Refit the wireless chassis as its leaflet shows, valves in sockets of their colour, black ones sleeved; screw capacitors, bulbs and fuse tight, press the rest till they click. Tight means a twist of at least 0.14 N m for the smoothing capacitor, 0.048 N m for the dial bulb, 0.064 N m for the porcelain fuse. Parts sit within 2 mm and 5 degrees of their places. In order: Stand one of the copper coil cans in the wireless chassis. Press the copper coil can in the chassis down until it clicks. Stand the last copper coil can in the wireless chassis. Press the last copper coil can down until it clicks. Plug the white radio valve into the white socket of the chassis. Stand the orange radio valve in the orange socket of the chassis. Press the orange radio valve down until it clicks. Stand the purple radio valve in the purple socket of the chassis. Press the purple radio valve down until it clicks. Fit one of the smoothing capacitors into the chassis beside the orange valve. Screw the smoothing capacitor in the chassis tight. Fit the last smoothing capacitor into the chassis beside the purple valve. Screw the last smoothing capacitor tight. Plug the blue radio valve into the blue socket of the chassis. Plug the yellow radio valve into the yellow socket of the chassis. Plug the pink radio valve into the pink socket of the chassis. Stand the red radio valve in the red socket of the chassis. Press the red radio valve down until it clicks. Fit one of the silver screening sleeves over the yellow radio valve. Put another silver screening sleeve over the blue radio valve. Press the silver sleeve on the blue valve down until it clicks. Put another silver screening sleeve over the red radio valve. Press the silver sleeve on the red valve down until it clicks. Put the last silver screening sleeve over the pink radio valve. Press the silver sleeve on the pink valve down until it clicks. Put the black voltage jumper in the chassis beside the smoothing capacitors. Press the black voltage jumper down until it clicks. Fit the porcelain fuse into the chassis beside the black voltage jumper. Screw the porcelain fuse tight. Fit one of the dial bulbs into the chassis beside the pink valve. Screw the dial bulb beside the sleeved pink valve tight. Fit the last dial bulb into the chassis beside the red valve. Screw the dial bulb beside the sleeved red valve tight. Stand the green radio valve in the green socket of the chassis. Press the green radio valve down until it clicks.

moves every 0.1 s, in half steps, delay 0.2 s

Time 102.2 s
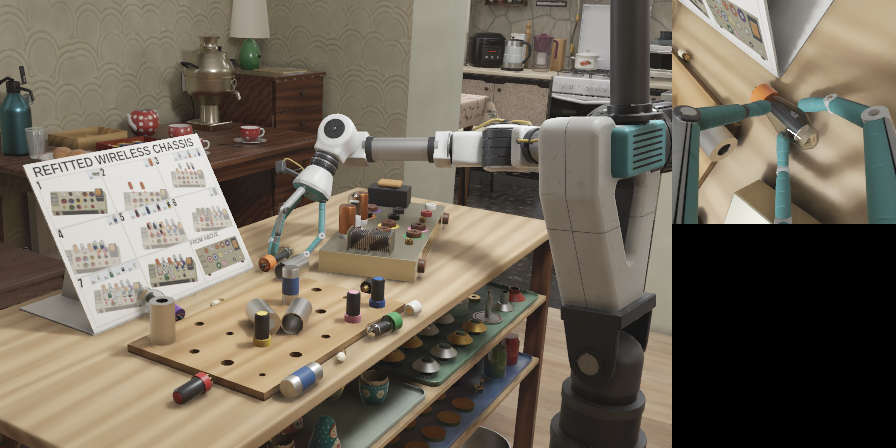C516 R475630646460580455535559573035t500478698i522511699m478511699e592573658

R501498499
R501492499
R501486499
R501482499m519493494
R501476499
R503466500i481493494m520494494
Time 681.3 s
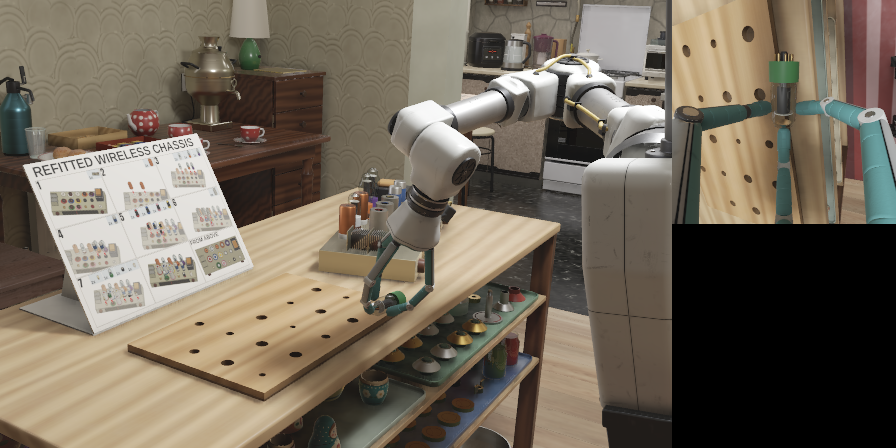C516 R523620556472591529526537411028t500478698i518510698m483509698e603535596

R515482564496496488500
R523492597491492479500
R530502624486490470500i497496499
R534510642484486464500
R536516651482484461500t500504499m503498499
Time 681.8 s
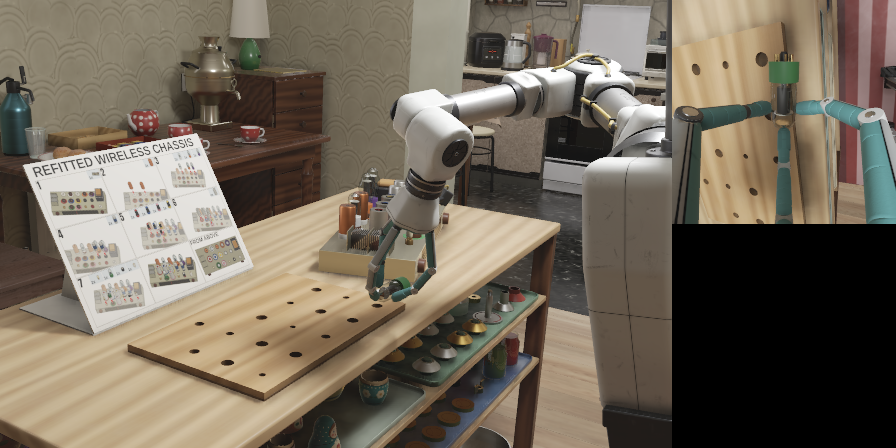C516 R526618570480595525532530410029t500478698i518510698m483510698e616536597

R535522646483484462500t500505499i495495498m504498499e521514501
R533526635484486467500t500506499i494495498m505497499e506508501
R527530611487488474500e496504501
R522532585t500505499i493495498
R515538554497496492500t500504499i495496498m502498499
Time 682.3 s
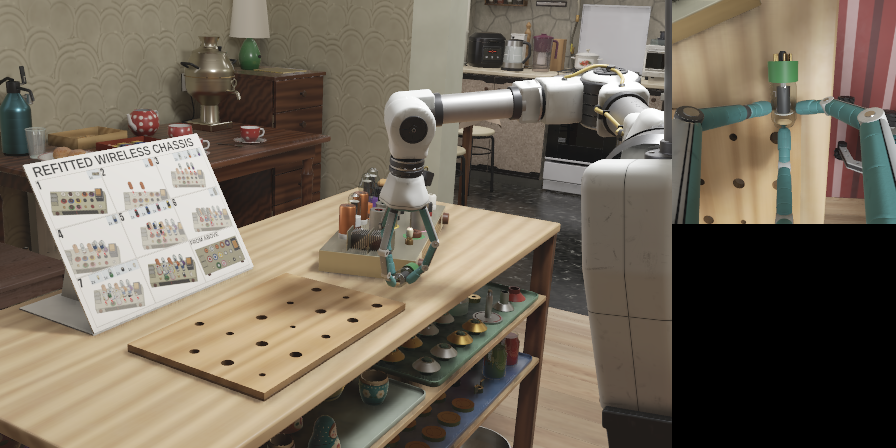C516 R535623598503599511546509412028t500479698i518510698m484510698e621539597

R510542528t500502500i497497499m501499500
R504540512m501499499
R501534502t500503499
R500526497t500506499i495496499m503498499
hold
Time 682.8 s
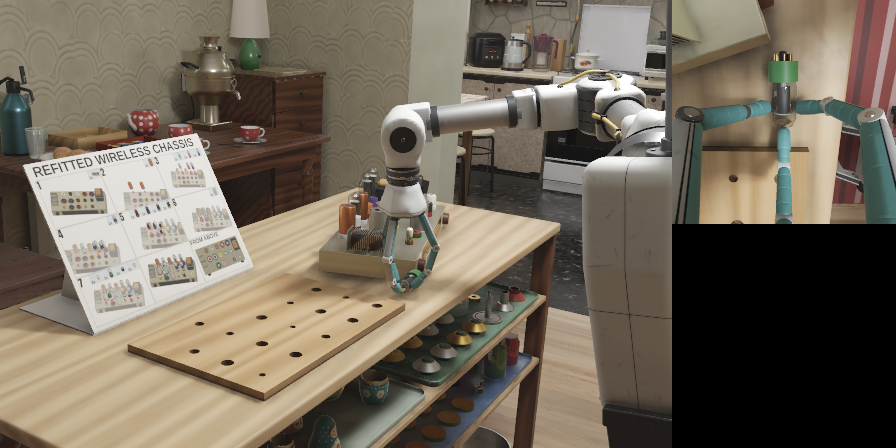C516 R537630605506599509548505412029t500478699i518510698m483510698e620542597

hold
Rt500506499i493494498m504497500
Rt500507498i492493497m505496499
Ri491493497m506496498
hold
Rt500507498
Rt500506499i493495498m504497499
Rt500502500i498498500m501499500
Rt500499500i501500500m499500500
Rt500499500i501501500m499501500
